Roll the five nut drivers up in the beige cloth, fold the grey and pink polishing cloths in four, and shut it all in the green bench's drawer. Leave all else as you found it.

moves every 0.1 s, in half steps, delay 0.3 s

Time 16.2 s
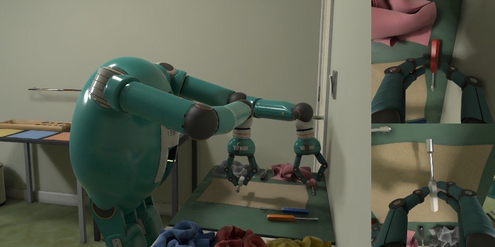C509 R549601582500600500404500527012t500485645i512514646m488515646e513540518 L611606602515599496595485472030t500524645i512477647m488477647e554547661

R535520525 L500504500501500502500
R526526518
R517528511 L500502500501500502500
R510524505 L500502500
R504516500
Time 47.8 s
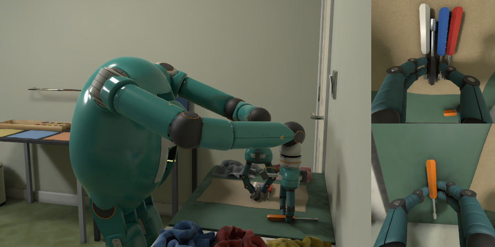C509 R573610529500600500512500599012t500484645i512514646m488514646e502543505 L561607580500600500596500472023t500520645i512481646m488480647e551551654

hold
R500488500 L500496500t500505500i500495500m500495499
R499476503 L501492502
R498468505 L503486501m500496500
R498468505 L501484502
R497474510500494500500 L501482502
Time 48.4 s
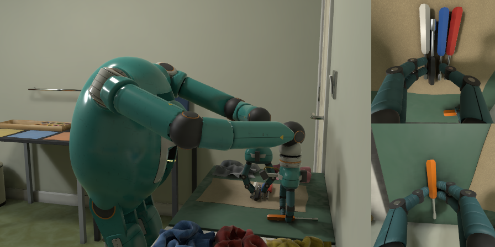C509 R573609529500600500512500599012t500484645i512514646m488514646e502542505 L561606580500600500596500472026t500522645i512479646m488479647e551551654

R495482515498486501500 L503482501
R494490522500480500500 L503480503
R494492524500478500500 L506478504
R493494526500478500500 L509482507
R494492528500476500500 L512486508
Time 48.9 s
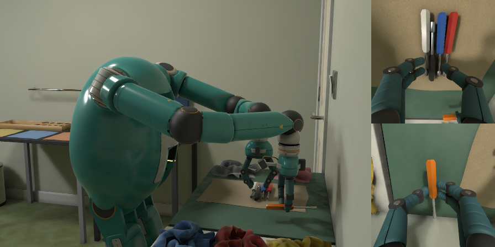C509 R572602532500600500506500600012t500484645i512514646m488514646e502540504 L561602580500600500596500472032t500525645i512476646m488476647e552549654

R493492531500474500500 L518490512
R493492531500474500500 L523494515
R493494531500474500500 L524498517
R493492531500474500500 L526498516
R493492531500474500500 L526498516
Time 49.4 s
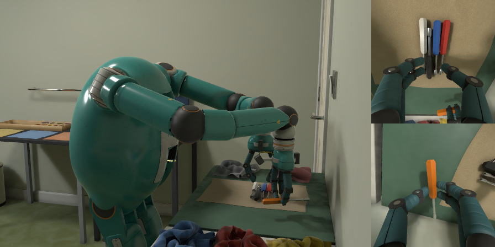C509 R570600538500600500485500599012t500484645i512514646m488514646e503539505 L564598583500600500596500472032t500525645i512476646m488476647e553547656

R492494529501474502500 L526498516
R495498530501474504500 L526500516e502504510
R499498530503474503500 L526500516
R499500530503474503500 L526500516
R498500529503474503500 L526498516
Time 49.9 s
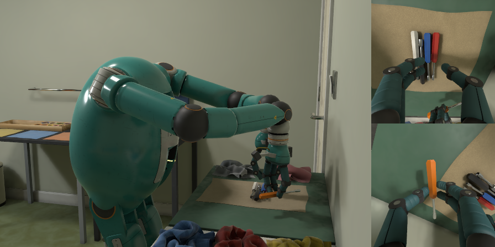C509 R568598547500600500459500591012t500484645i512514646m488514646e505539507 L571597587500600500596500472032t500525645i512476646m488476647e554546660

R498502529503474503500 L526498516
R500502528503474503500e515494516 L526500516
R499500530503474503500 L526498516
R499500530503474503500 L526500516
R498502529501474504500 L525500514
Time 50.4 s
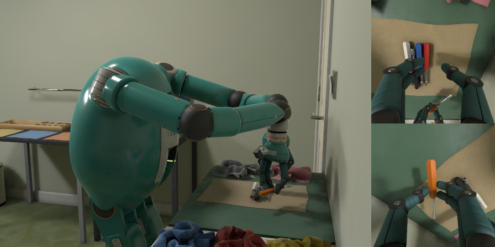C509 R567598556497600502438496578012t500484645i512514646m488514646e509539511 L578597592500600500596500472032t500525645i512476646m488476647e555545662

R499502530501474504500 L525504509
R499500530504474505500 L528506506
R499500530504474505500 L527508502
R500500528503476503500 L525510499
R500502528503476503500 L526510496
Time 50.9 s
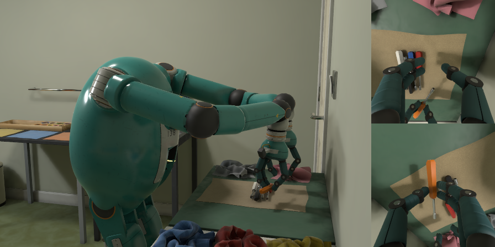C509 R567599564492600503421492561012t500484645i512514646m488514646e512539517 L585598595500600500596500472032t500525645i512476646m488476647e556543663

R499502526503476503500 L525510497
R499502526503478503500 L523510498
R499504526503482503500 L521510498
R501508525503484503500 L519508499
R502514523503486503500 L516506498
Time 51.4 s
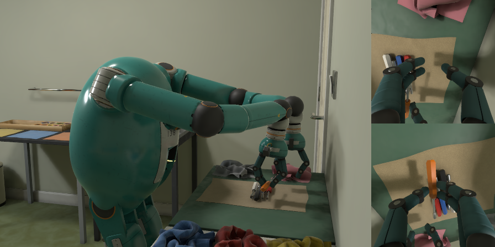C509 R567599571488599504410488541012t500484645i512514646m488514646e516539522 L592600595500600500596500472032t500525645i512476646m488476647e555543659

R504520520501488504500 L514506499
R503522514501494504500 L513506499
R501522508 L510504498
R499514503 L506502498
hold
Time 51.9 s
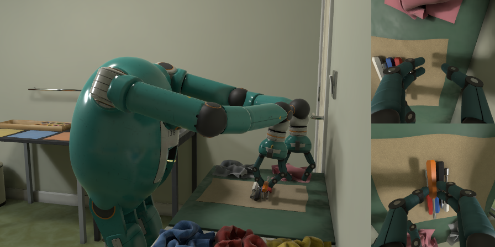C509 R567603577484599504405483528012t500484645i512514646m488514646e518541529 L597602595500600500596500472032t500525645i512476646m488476647e555542656

R500500500
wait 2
R500502500
R500504500
R500506500
R501508502
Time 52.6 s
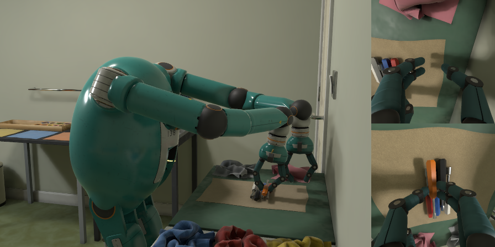C509 R567605578484599505405483528012t500484645i512514646m488514646e518542529 L598603594500600500596500472032t500525645i512476646m488476647e555542655

R501508502
R500506500
R499506498
R500506500
hold
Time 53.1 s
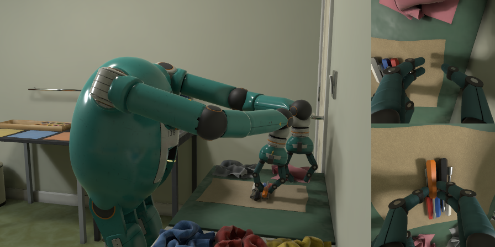C509 R567607578484599505405483528012t500484645i512514646m488514646e518543530 L598603594500600500596500472032t500525645i512476646m488476647e555542655

hold
hold
hold
Rt500507498i500495499m500496499
Rt500501500i500499500m500499500
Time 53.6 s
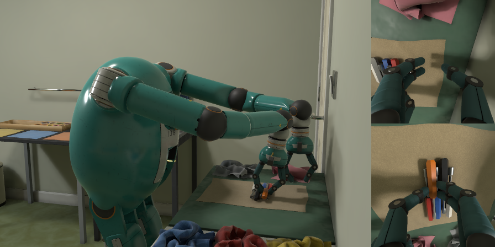C509 R567608578484599505405483528012t500484645i512514646m488514646e518543530 L598603594500600500596500472032t500525645i512476646m488476647e555542655

Rt500498500i500501500m500502500
Rt500497500i500503500m500503500
hold
Rm500502500
hold
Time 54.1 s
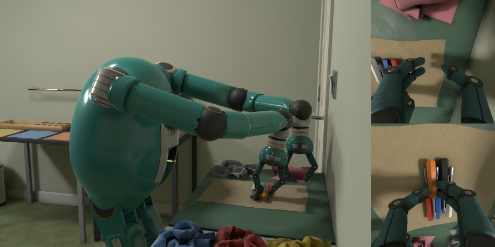C509 R567608578484599505405483528016t500482646i512515647m488515647e518543530 L598603594500600500596500472032t500525645i512476646m488476647e555542655

Ri500502500m500501500
Rm500501500
Rm500501500
Rt500499500
hold
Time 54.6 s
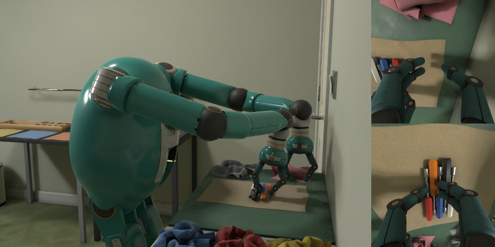C509 R567608578484599505405483528019t500481646i512517647m488518647e518543530 L598603594500600500596500472032t500525645i512476646m488476647e555542655

hold
R499488498t500495500i500505500m500505500
R500476496 L500502500
R506466493499500498500m500505500 L500502500
R511466489 L500504500
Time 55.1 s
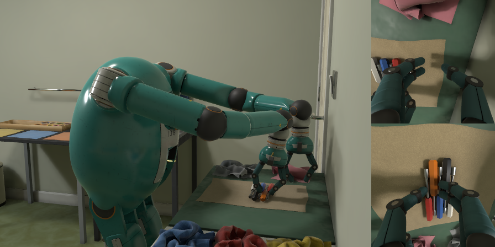C509 R567608578484599505405483528022t500480646i512519647m488519647e518543529 L598603594500600500596500472032t500525645i512476646m488476647e555542655

R524476478498500494500 L500504500
R536492466498500490500 L500506500
R540502461497500488500 L500506500
R542502460495500487500 L500504500
R543502462495500487500 L501504502
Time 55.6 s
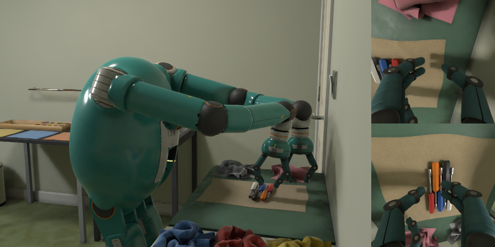C509 R571600574487599504405487528031t500475646i512524647m488524647e518539528 L598604594500600500596500472032t500525645i512476646m488476647e554542655

R544504464497498488500 L501504502
R538510466498498490500e504492505 L500504500
R533516470497500493500e506494509 L500504500
R526520479 L500504500
R518524486
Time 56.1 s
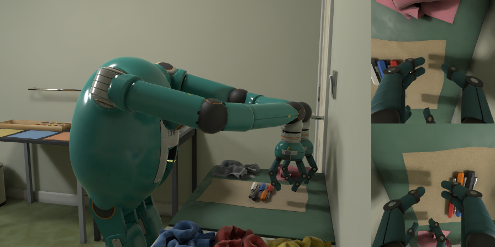C509 R583602564498600501404497527031t500475646i512524647m488524647e519537528 L598605595500600500596500472032t500525645i512476646m488476647e554543655

R510512492
hold
hold
hold
R498506501 L498506501
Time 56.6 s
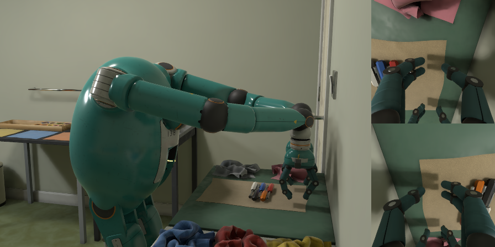C509 R588606559500600500404500528031t500475646i512524647m488524647e520538531 L598606595500600500596500472032t500525645i512476646m488476647e554543655

R498512501501500502500 L496510501501498502500
R496514501 L494514502
R496514501501500502500 L494514500501500504500
R496514501501500502500 L496514500
R496510501501500502500 L496510500501500502500
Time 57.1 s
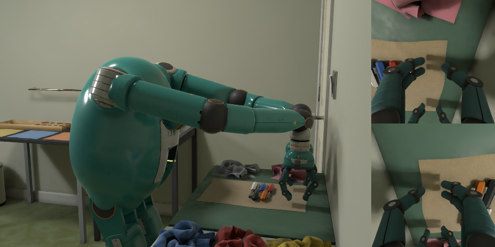C509 R588607560499600500404499528031t500475646i512524647m488524647e519538531 L598607595500600500596500472032t500525645i512476646m488476647e554543655

R498506501 L498506501
L498502501
hold
hold
hold
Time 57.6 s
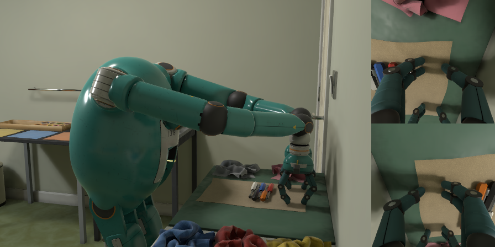C509 R587610560498600501404498528031t500475646i512524647m488524647e519540532 L596610595498600501596503472032t500525645i512476646m488476647e553545654

R501502502 L500502500
R501504502 L500504500
R500506500 L500506500
R499506498 L500508500
hold
R499508498
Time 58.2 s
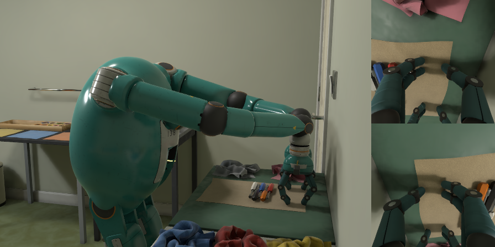C509 R587611560498600500404498528031t500475646i512524647m488524647e519540532 L596610595498600501596502472032t500525645i512476646m488476647e553545654

hold
Rt500499500 L500506500
hold
Lt500501501
R499506498
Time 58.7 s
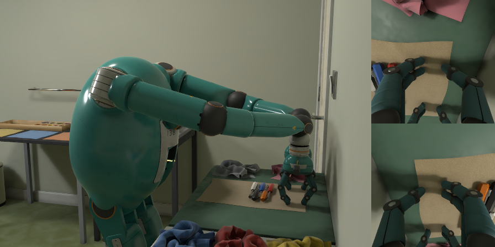C509 R587611560499600500404498528031t500475645i512524647m488524647e519540532 L596610595498600500596502472032t500525645i512476646m488476647e553545654

Ri500501500
Rt500503501i500496500m500496500 Lt500497501i500504501m500504500
R497506499t500504501i500495500m500495500 L498504501t500496500i500504500m500505500
R496504500m500495500 L494504502t500495500i500505500
R492506501t500506500i500495500m500495500 L493504503t500494500i500506500m500505500
R490506502t500506499i500495500m500495500 L493504503m500505500
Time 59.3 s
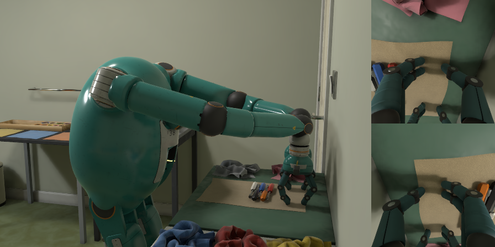C509 R587611560499600500404498528030t500475645i512523647m488523647e519540532 L596610595498600500596502472030t500524646i512477647m488477647e553545654

R490504502t500506499i500495500m500495500 L494504502t500495500i500505500m500505500
R492504501t500506500i500495500m500495500 L495504504t500495500i500506500m500505500
R494504500t500505500i500495500m500495500 L493506505t500495500i500506500m500505500
R494506500t500505500i500495500m500495500 L493506505t500495500i500506500m500505500
R492506501t500505500i500495500m500495500 L493506505t500495500i500506500m500506500
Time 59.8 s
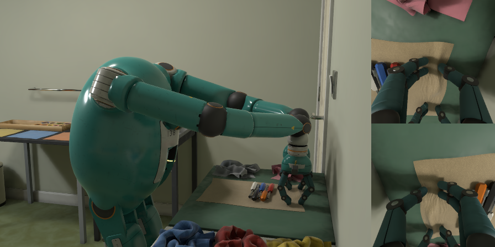C509 R585611561499600500404499528016t500481645i512515647m488515647e519541530 L595610595498600501596502472016t500517645i512484647m488485647e554546656

R492506501t500505500i500495500m500495500 L494506502t500496501i500506500m500506500
R492506501t500505500i500495500m500495500 L494506502t500496500i500506500m500505500
R492506501t500505500i500495500m500495500 L495506504t500495500i500506500m500506500
Rt500505500i500495500m500495500 Lt500495500i500506500m500506500
Rt500506500i500495500m500495500 L499506503t500499499i500506499m500506499
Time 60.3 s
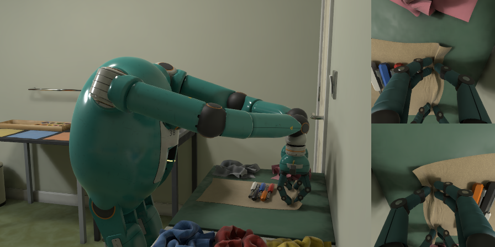C509 R584611561499600501404499528003t500488646i512508647m488508647e518541529 L593610596498600501596502472001t500510646i512492647m488492647e554546657

R497508499t500507499i500494499m500494499 Lt500494497i500506497m500505497
Rt500506497i500496498m500495498 Lt500485493i500513494m500512494
Rt500515493i500489495m500488495 Lt500477489i500518491m500516492
Rt500523488i500483491m500482491 Lt500477488i500518491m500517492
Rt500525487i500481491m500481490
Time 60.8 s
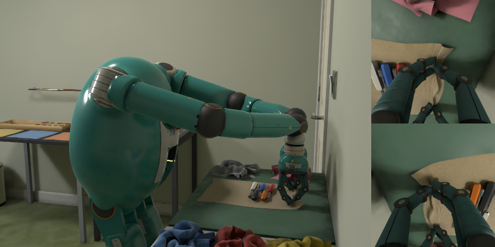C509 R583610561499600501404499528000t500489647i512505648m488505648e518541528 L593610596498600500596502472000t500509646i512496647m488496647e554546658

Ri500482491m500481490
hold
hold
R497504497 L501502504
R497498497 L500496504
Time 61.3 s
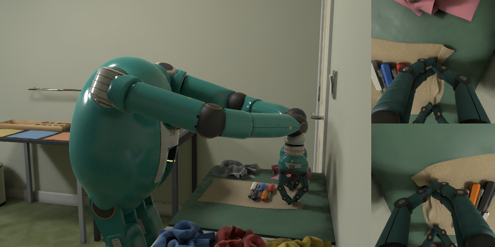C509 R583610561499600501404499528000t500490646i512503647m488504647e518541528 L593610596498600500596502472000t500506645i512497647m488498646e554546658

R495490498 L498488505m500515492
R493482498 L494482507501500497500
R489480498499502496500t500524487 L492480507500500494500
R488484503497502493500 L489484504497500493500
R486488501496500491500 L487488505496500491500t500485491
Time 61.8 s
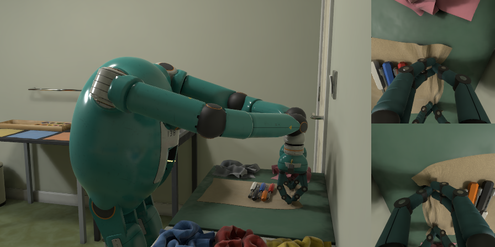C509 R583609562498600501404498527000t500491646i512502646m488503647e517540527 L592608596498600501596502472000t500502643i512500646m488503644e554546660

R486488503496500491500 L486488503496500491500
R486488503496500491500 L487488505498500490500
R486488503496500491500 L487488505498500490500
R484490504496500491500 L485490506496500491500
R486490501496500491500 L486490503496500491500
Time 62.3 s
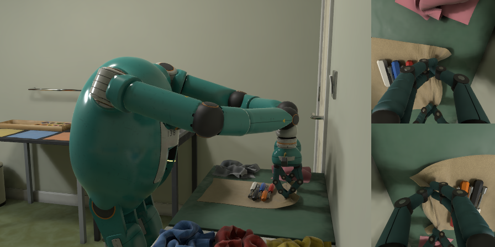C509 R579604562506600498404506528000t500491646i512502646m488503647e514539520 L589603597507600498596493472000t500501643i512501645m488503644e555546667

R488492503499500492500 L489490504497500493500
R492492501498502494500 L491492504498500494500
R494496502
R498498501500500500500 L498500501
hold
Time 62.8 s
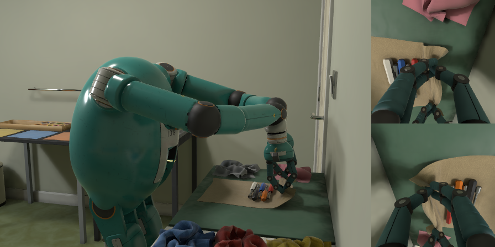C509 R576601563515599496405516528000t500491646i512501646m488503647e512538515 L586600598515599495595484473000t500501643i512501645m488503644e555546672

hold
hold
R500502500
hold
R498502501499500498500 L498502501501500497500
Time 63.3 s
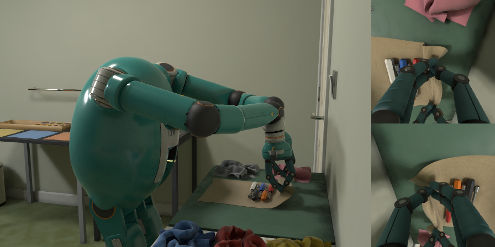C509 R576600563515599495405516528000t500491646i512501646m488503647e512538515 L585600598516599495595483473000t500501643i512501645m488503644e555546672

R494502500499500496500 L494502502500500496500
R490502502498500494500 L489500504498500494500
R486500503497500493500 L487500505498500494500
R484500504497500493500 L484502504497500493500
R484502504496500491500 L483502505498500490500
R483502505496500491500 L481502507498500490500
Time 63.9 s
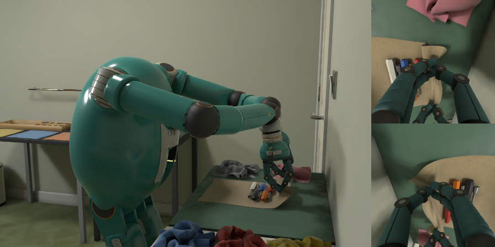C509 R574600564520598494406521528000t500491646i512501646m488503647e510538514 L584600599520598494594479473000t500501643i512501645m488503644e555547674

R480502504496500491500 L481500507498500490500
R480502504496500489500 L481502505498500490500
R483502505496500489500 L481502505496500489500
R483502505497500488500 L481502505496500489500
R481502505497500488500 L479502506498500490500
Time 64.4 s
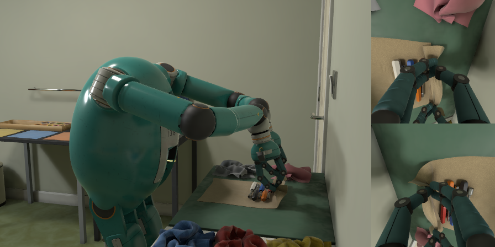C509 R569600565529595491408530527000t500491646i512501646m488503647e508539510 L579600600529595492591470473000t500501643i512501645m488503644e554548678

R478506504496500491500 L479504506498500490500
R476508505496500491500 L477508507496500491500
R475508508496500489500 L476510509496500491500
R475508508496500489500 L476508509497500488500
R474510506496500491500 L475508508497500488500
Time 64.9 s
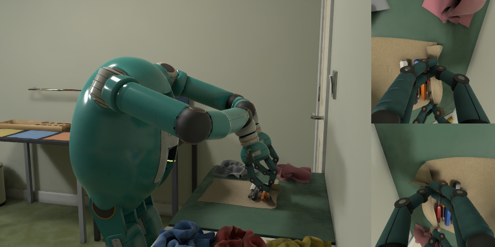C509 R564601567539592489412540525000t500492646i512501646m488503647e505541508 L573601601539591489588460474000t500501643i512501645m488503644e553551682

R476510505496500491500 L475508508498500490500
R479508506496500491500 L479506506497500493500
R481506505499500492500 L481508505497500493500
R484506504500502494500 L485506506498500494500
R488506503498502494500 L488504503498500494500
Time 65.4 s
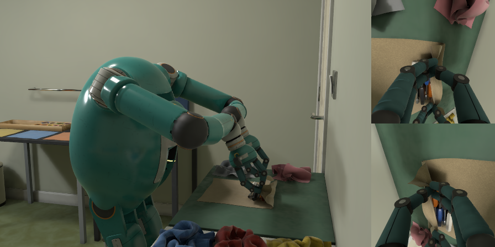C509 R558603569548587486416549524000t500492646i512501646m488503647e503544507 L567602603548587487583451476000t500501643i512501645m488503644e551554684

L494502502
R498500501 L496502501
hold
hold
R498502501 L498502501
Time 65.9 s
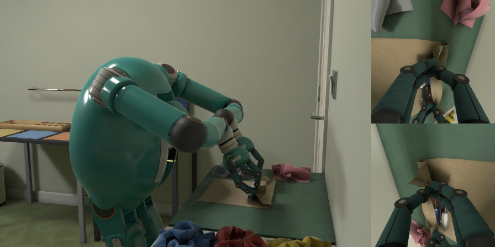C509 R555604569551585485419553524000t500492646i512501646m488503647e502546507 L564603604551585485581447477000t500501643i512501645m488503644e550556685

R496502501 L494504502
R494504500 L490504502
R492504501 L486504503
R492506501 L487504505
R493506503 L487506505
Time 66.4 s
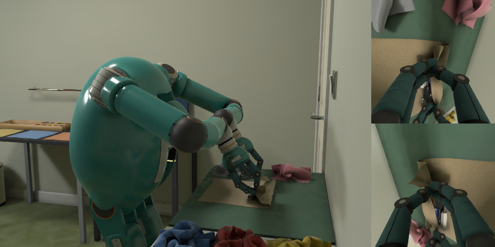C509 R554604570551585485419553524000t500492646i512501646m488503647e502546507 L563604604551585485581447477000t500501643i512501645m488503644e550557685

R493506503 L486506503
R493506503 L486508503
R493508503 L488510503
R493510503 L489512504
R493510503 L491512504
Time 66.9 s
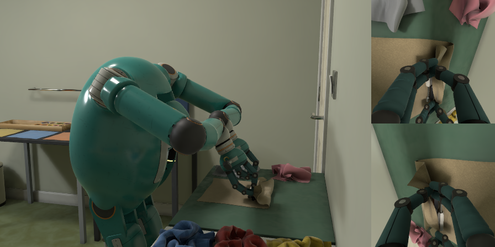C509 R552605570551585485419553524000t500491646i512501646m488503647e502547507 L559605605551585485581447477000t500501643i512501645m488503644e549559686

R493510503 L493510503
R494512502 L493510503
R497510503 L494506500
hold
hold
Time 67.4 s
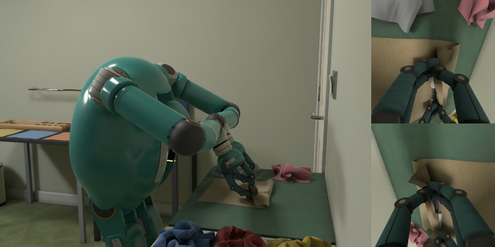C509 R550607571551585485419553524000t500492646i512500646m488503647e502549508 L557608606551585485581447477000t500500643i512502645m488503644e548561686

L502500499
hold
hold
hold
hold
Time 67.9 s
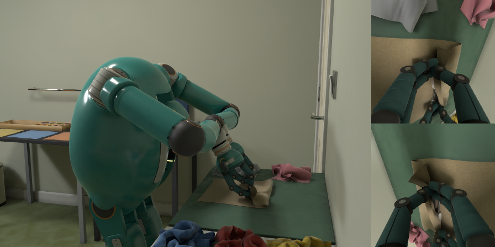C509 R550607571551584485419554524000t500492646i512500646m488503647e502549508 L556609606551585485581447476000t500500643i512502645m488503644e548561686

L504500499
hold
hold
hold
hold
hold
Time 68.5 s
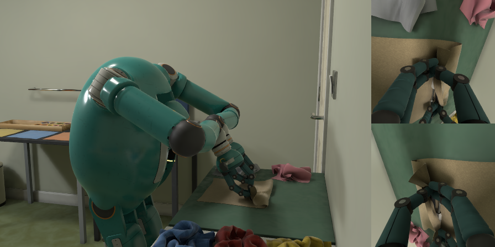C509 R550607571551584485419554524000t500492646i512500646m488503647e502549508 L556609606551585485581447476000t500500643i512502645m488503644e548561686

hold
hold
hold
hold
hold
hold
